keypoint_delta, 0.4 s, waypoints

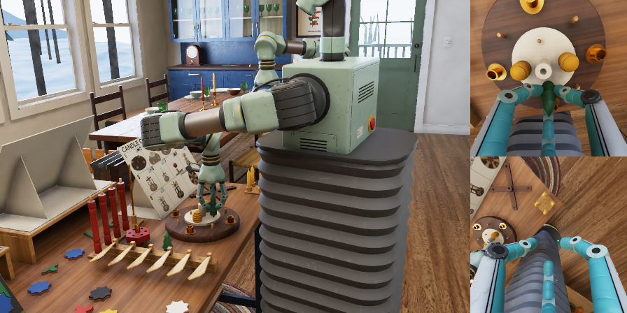R 113 316 1606, 0 100 0, 100 0 -9, 44, tips 0 -30 146, 26 15 147, -26 15 147. L -93 586 1332, 0 100 2, -2 -2 100, 21, tips 0 18 146, 16 -9 146, -16 -9 146. Base. Camera 672, -1 30 95, 100 3 0

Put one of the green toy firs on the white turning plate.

R500500500496500501505500500t500499500i500500499m500500500 L500508501500500485500499514t500493497i492505496m508505496 B500500500
